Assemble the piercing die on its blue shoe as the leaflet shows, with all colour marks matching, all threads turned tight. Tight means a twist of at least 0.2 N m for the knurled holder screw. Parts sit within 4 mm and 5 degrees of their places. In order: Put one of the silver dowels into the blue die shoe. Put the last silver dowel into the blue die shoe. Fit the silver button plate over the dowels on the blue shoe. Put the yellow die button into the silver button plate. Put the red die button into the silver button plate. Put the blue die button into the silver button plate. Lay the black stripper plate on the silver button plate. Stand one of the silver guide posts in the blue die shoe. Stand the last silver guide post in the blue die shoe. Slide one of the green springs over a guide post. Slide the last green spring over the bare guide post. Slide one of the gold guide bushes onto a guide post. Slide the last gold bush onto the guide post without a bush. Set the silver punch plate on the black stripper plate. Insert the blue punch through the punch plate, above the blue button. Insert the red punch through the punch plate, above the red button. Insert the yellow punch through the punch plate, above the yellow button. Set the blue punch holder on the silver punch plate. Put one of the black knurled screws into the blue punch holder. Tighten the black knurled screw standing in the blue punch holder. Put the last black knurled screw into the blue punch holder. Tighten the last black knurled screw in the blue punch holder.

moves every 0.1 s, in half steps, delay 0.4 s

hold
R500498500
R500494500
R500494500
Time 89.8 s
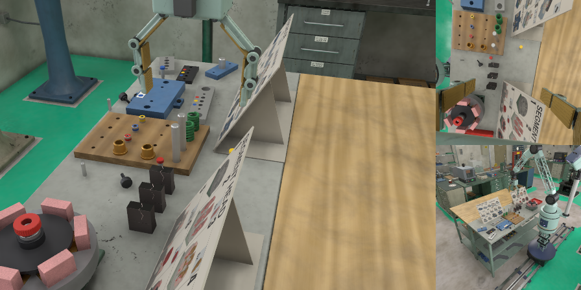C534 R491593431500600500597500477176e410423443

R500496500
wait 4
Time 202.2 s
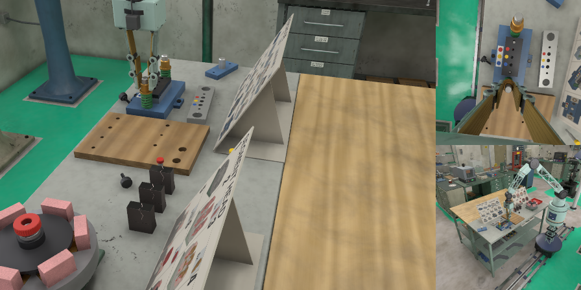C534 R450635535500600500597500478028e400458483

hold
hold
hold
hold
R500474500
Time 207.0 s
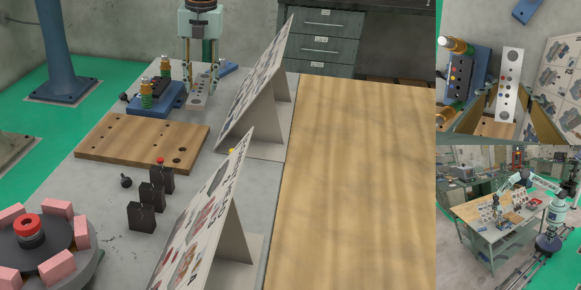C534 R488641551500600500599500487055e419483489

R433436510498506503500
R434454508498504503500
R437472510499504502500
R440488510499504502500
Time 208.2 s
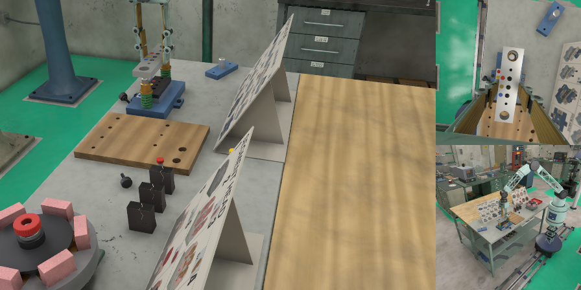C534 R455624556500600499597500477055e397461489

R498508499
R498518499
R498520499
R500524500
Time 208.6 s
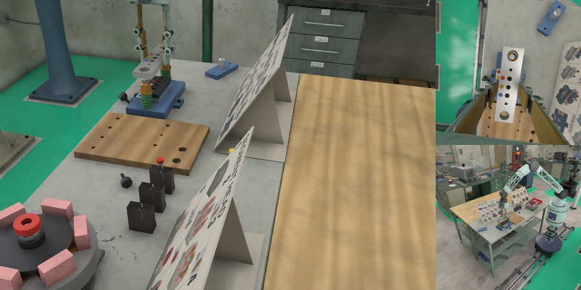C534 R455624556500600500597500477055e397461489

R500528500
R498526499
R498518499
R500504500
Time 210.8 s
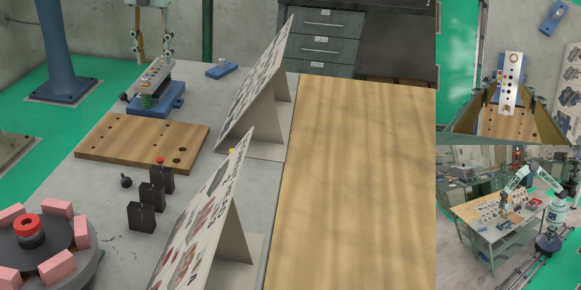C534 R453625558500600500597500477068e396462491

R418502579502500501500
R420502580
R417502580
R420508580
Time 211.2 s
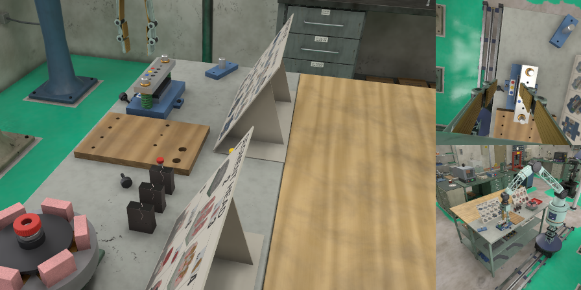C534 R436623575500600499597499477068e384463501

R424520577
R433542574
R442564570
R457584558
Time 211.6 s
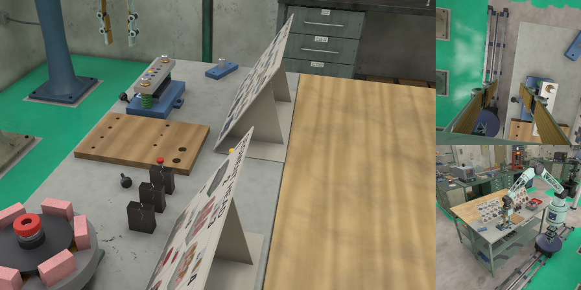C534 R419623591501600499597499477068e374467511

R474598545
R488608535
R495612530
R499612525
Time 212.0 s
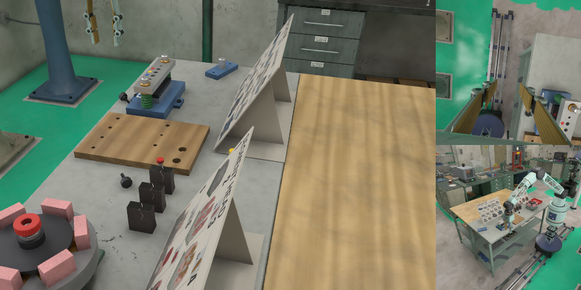C534 R406631605501600498597499477068e369476519

R500610523
R498602522
R499590521
R500564514
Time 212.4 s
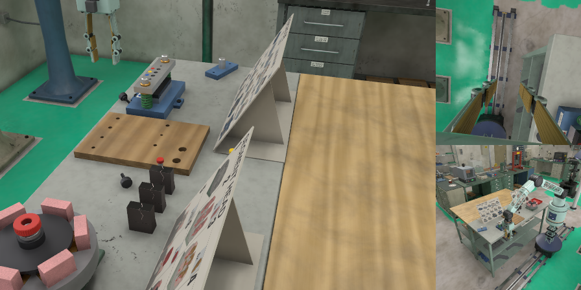C534 R402652614500600498597500477068e369494530

R502540508
R501516503
hold
hold
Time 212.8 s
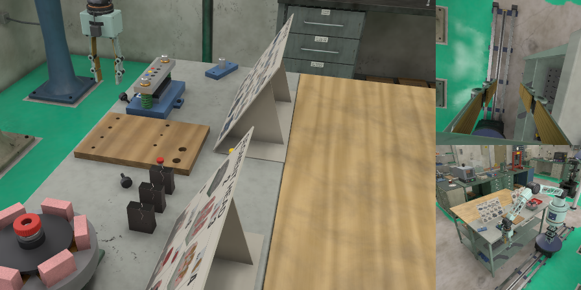C534 R402674619500600498597500477068e370511537

R500500500
hold
B504500500
B513500500
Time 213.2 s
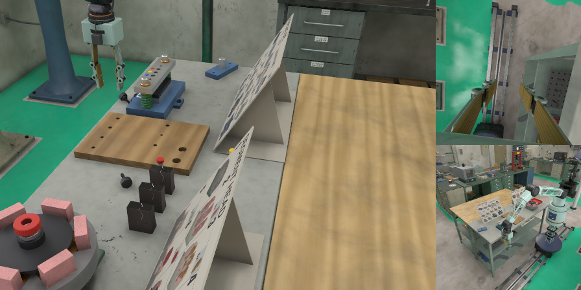C534 R402679620500600499597500477068e370515539

B524500500
B533500500
B541500500
B549501500
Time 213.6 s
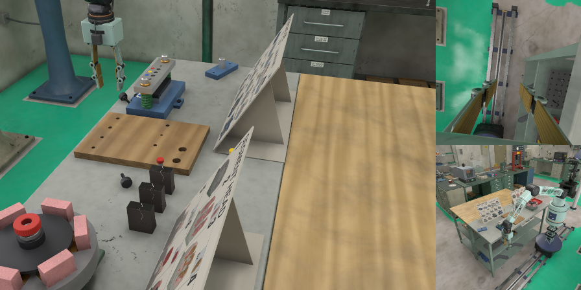C534 R402679620500600500597500477068e370515539

B556501499
B560500499
B563500500
B566501500
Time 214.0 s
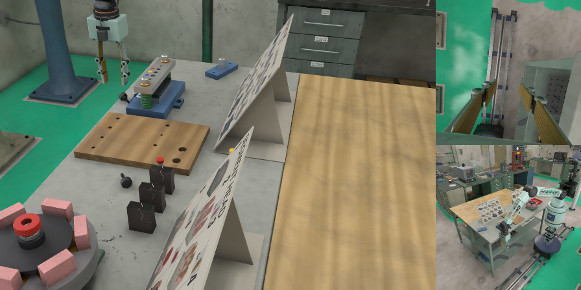C534 R405679632500600500597500477068e374515551

B567501500
B566500499
B563500499
B559501500
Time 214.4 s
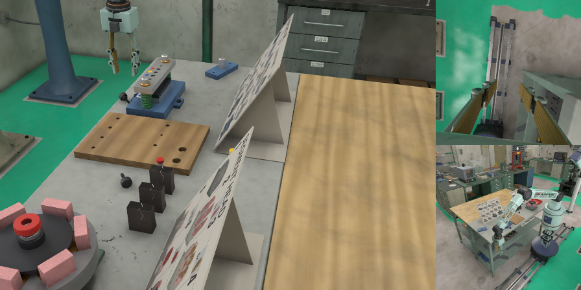C534 R411679657500600500597500477068e379515575

B554501500
B547501500
B539501500
B531500500
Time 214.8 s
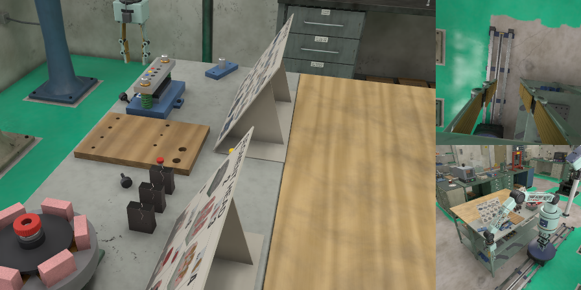C534 R418679684500600500597500477068e386515602

B522500500
B513500500
hold
hold
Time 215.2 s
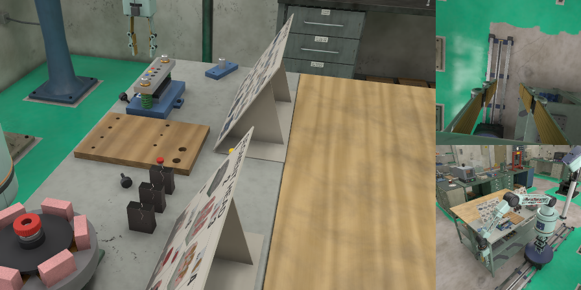C534 R422679704500600500597500477068e390515623

hold
hold
hold
hold
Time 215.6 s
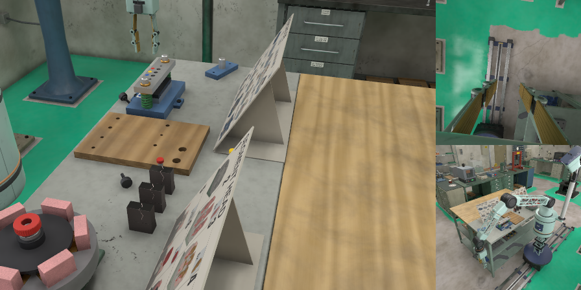C534 R424679710500600499597500477068e392515629

R500502500
R500510500e500510500
R500520500e500520500
R500532500e500532500
R500538500e500538500
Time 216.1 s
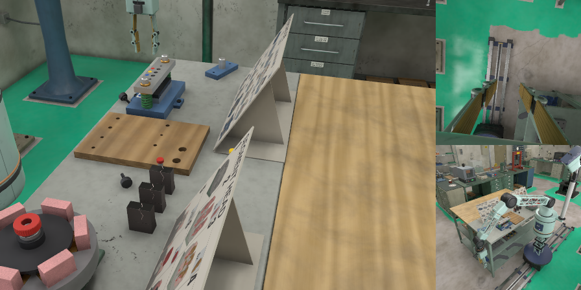C534 R423679710500600500597500477068e392515629

R500548500e500546500
R500556500e501554503
R500556500e501552503
R500546500e500542500
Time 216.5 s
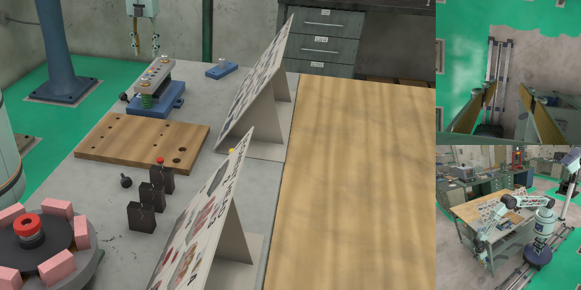C534 R423683710500600500597500477068e392519629

R500536500e498536499
R500538500e498538499
R500544500e500542500
R500542500e500542500
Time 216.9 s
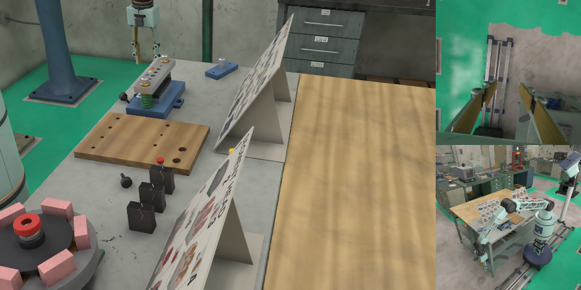C534 R423694710500600500597500477068e392530629

R500542500e500542500
R500540500e500540500
R500538500e500538500
R500538500e500538500
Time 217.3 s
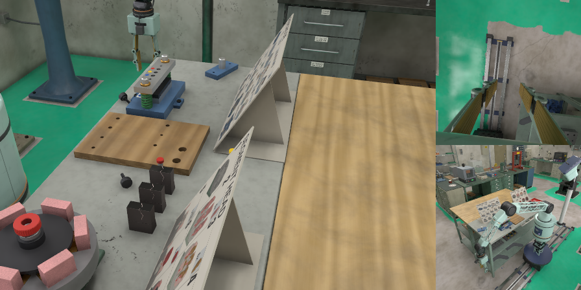C534 R423704710500600500597500477068e392540629

R500538500e500538500
R500540500e500540500
R500542500e500542500
R500544500e500542500
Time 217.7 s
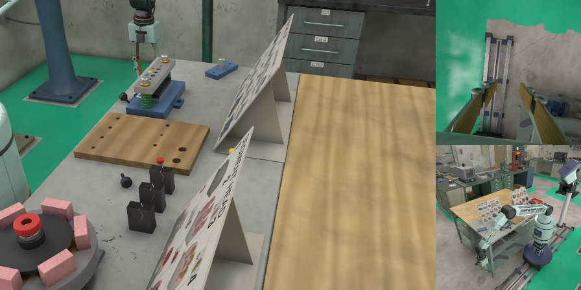C534 R423711710500600500597500477068e392547629

R500540500e500540500
R500536500e498538499
R498538499e498540499
R498536499e499538497
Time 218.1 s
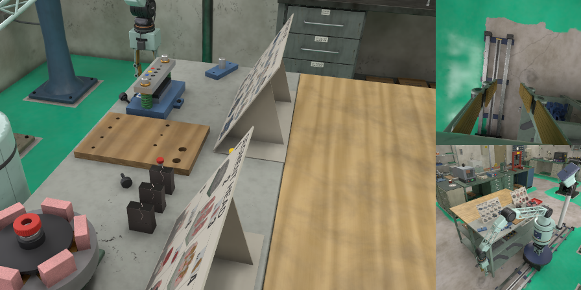C534 R423720710500600500597500477068e392555629

R500526500e499528497
R502512501
hold
hold
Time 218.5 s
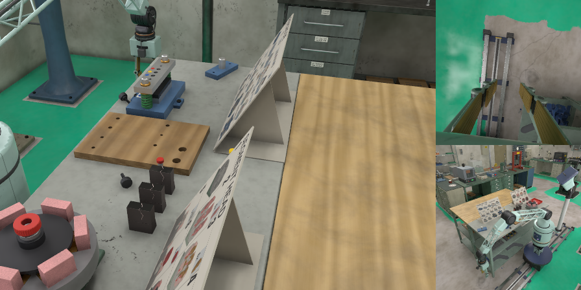C534 R423728710500600500597500477068e392564629

hold
hold
hold
R497520482497494501516
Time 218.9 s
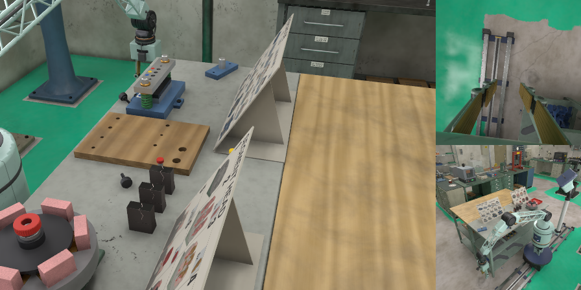C534 R423731710500600500597500477068e392567629

R495540462492488502500
R494564442487480502500
R493574432485476502500
R491580424485474502500
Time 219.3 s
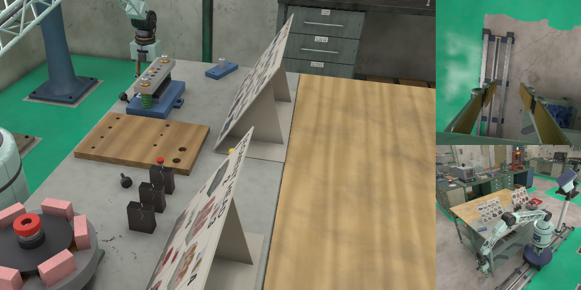C534 R423733709500600499598500478068e392568629

R491578424484474499500
R491578424484474499500
R492580426484474499500
R493580425483474497500
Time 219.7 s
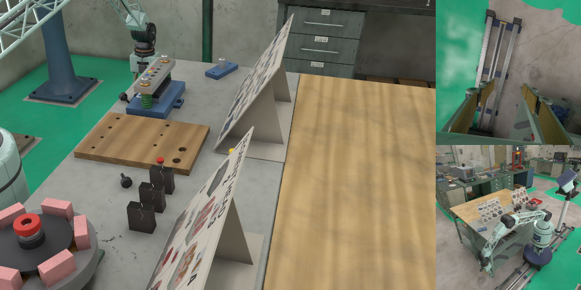C534 R422745697499600491600500492084e393573630

R491578424483474497500
R491578424483474494500
R491578424483474494500
R491580424483474494500
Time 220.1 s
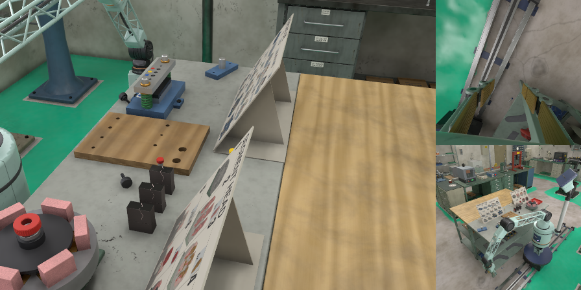C534 R420762681502598480599501511084e394583632

R493578425485474493500
R493578425486474492500
R493578425485472490500
R496578427483470489500
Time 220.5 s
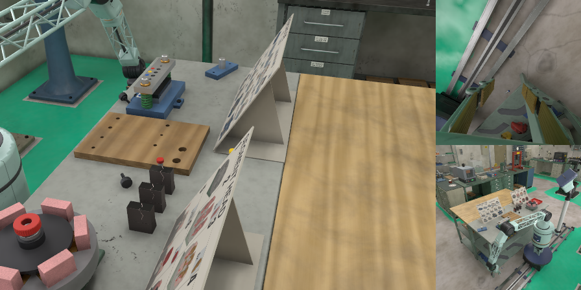C534 R418779665509595470595501530084e391594635

R499576426484470488500
R500576425487472487500
R502576426490476489500
R505578423490478489500
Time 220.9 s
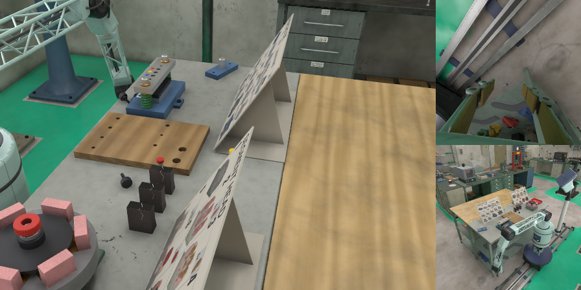C534 R417798647521590461586501551084e386612639

R508576423491478488500
R510576424491476488500
R512576425491474488500
R513576423491474488500
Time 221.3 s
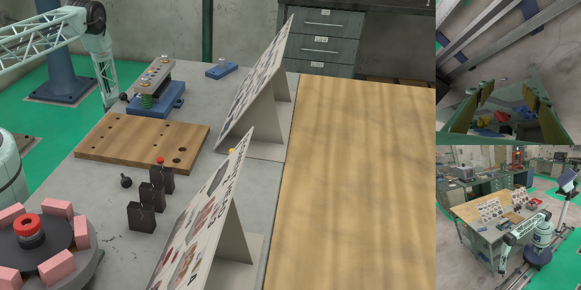C534 R417812633533585459577501564084e382623640

R512574425492474486500
R513568433493472484500
R516562444493472484500
R521558452496480488500
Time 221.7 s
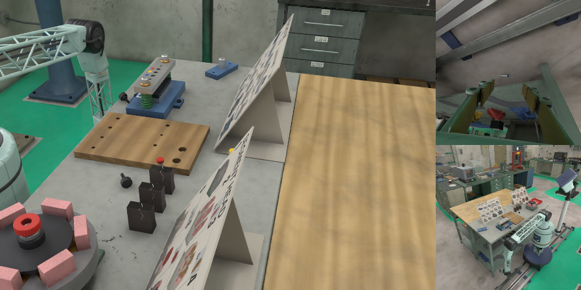C534 R420828616546579459565501576084e378641639

R527558456500490493500
R536556461
R537554467
R531542477
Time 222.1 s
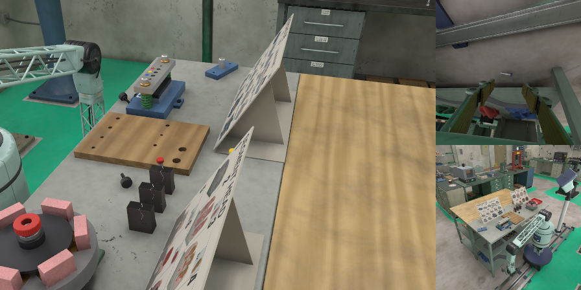C534 R423842603559572464550502587084e374661636

R520526487
R512510496
hold
R500500500
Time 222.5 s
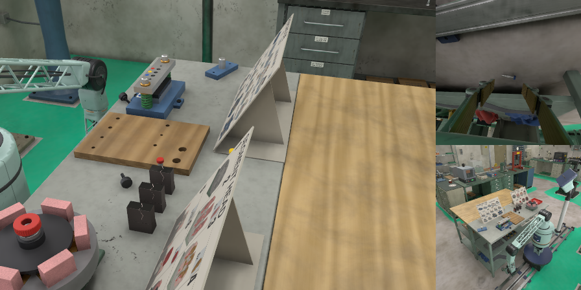C534 R430854595562571465548501587084e379675630

R499502502500498500500
hold
R501502498500500500496
R512514491500498500500
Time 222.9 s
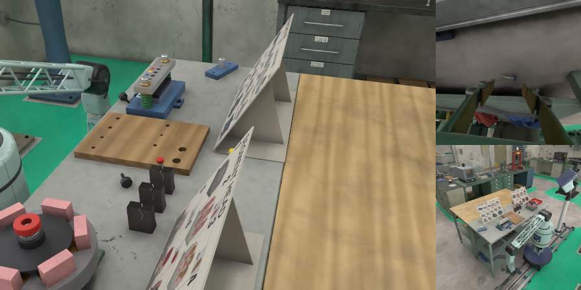C534 R432856593562571466548500588084e382678627

R527528484500496500500
R534540479500494500500
R536540480501494498500
R530536481
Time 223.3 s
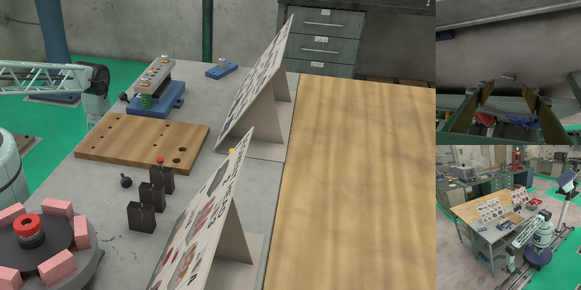C534 R432857593562571466548500588082e381679627

R526532485503496499500
R522526490
R517520492
R509510496
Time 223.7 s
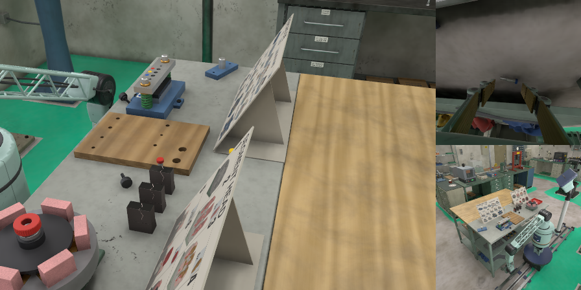C534 R439865589563570467545501589080e387686622

hold
R500500500
R500500500500500500469
hold
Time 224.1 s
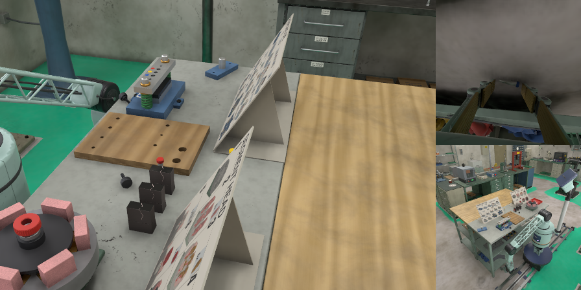C534 R444870587563571469544501590080e391692617

hold
hold
hold
hold
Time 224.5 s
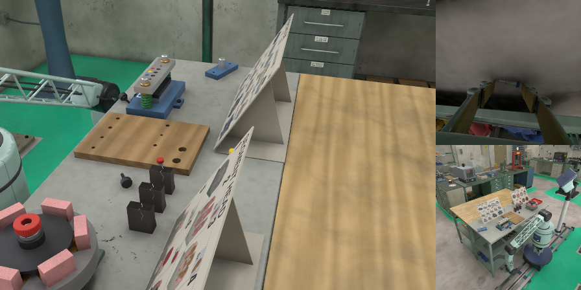C534 R444870587564571469544500590079e392692617

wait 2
R487486506
R473470514
R461454521
R454448521
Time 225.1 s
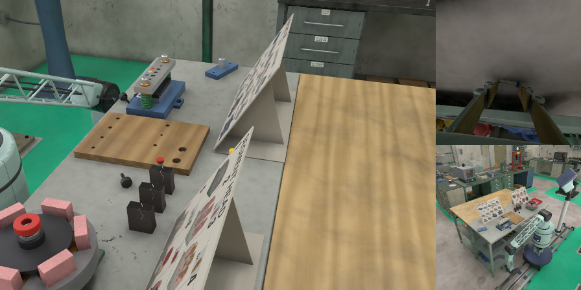C534 R444870587564571469544500590059e391692617

R444436526
R436426531
R434416534
R438412532
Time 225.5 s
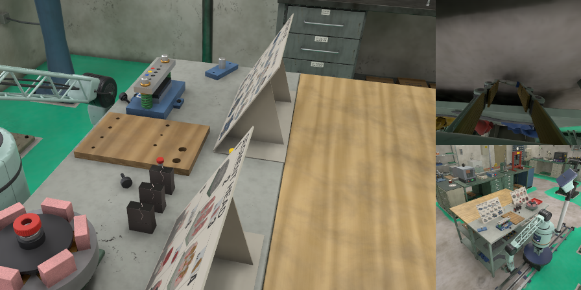C534 R439864589564571470543499590059e387686621

R446406530
R458400526496504502500
R474392524498502503500
R486388519500502504500
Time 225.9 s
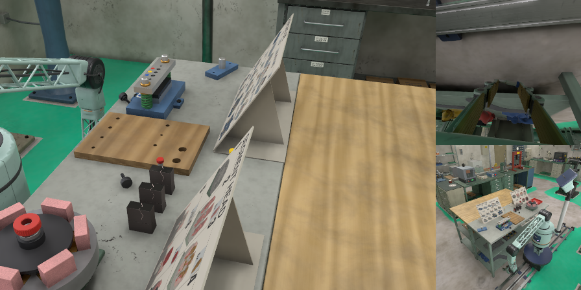C534 R426849596564571471542499591059e375672632

R492388516500502504500
R495388516498502503500
R497386517496502502500
R497388517498502503500
